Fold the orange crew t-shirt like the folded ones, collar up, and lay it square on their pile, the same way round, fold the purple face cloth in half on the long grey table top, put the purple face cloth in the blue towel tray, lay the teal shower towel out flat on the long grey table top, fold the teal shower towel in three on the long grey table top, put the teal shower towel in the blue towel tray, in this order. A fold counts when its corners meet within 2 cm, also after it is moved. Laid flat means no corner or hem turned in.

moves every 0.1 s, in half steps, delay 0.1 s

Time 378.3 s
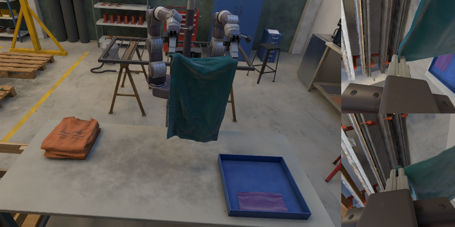C536 R509598499498547412502588547004e481584612 L580598496498547412503588547003e582584615

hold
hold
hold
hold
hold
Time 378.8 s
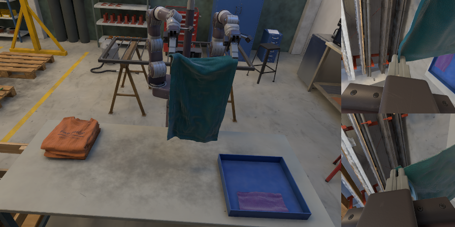C536 R509598499498547412502588547004e481584612 L580598496498547412503588547003e582584615

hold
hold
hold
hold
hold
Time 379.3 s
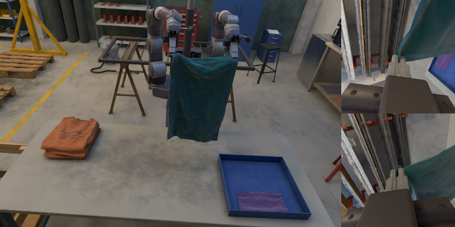C536 R509598499498547412502588547004e481584612 L580598496498547412503588547003e582584615

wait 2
R497500496 L497500496
R493500491 L493500489
R486504480500500498500 L489502478500502504500
R481506472500498498500 L484504468
R475510459500498498500 L477508455500504504500
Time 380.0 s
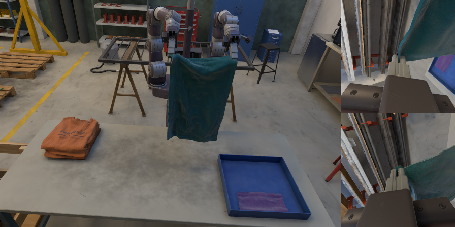C536 R507598497498547412503588547004e482583611 L579598494497547412502588547003e582584612

R472514450500498496500 L472510446499504506500
R469518442500498496500 L469514438499504506500
R467522438500498496500 L468518434497504506500
R468524436499498496500 L472522432497502506500
R472524436499498496500 L476524433498502504500
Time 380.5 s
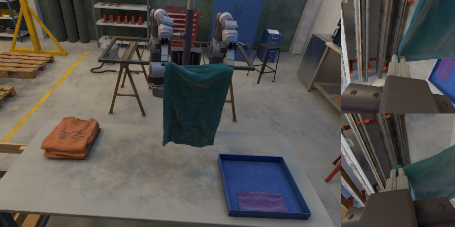C536 R499603483502548412505588548004e487582602 L572601479493547412500588548003e582582598

R478528435498498498500 L482524433
R484530434498498498500 L488526434498502502500
R492532435 L494530435
R498534435 L498532435
R500536436498500502500 L500534437498498500500
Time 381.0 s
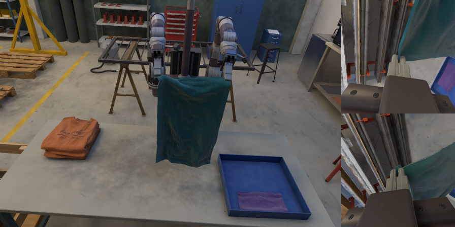C536 R493612462504548412507588548004e488584581 L567610458490547412498588548003e580584576

R500538437 L499538441
R499540441498502502500 L499540443
R499542443 L499542445
R501546444 L500546448
R501548446 L500548450498500498500
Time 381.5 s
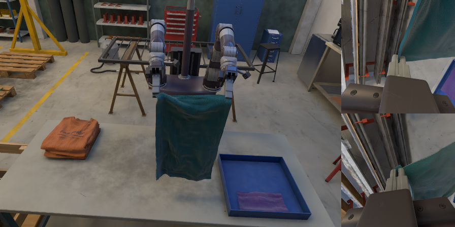C536 R493624445503547412506588547004e489590564 L566622441491547412498588548003e578590559

R500552448 L500550454
R500554452500500502500 L499552456
R501554460 L501552462500498500500
R502550468500500500500 L500548470
R503542476 L499540478
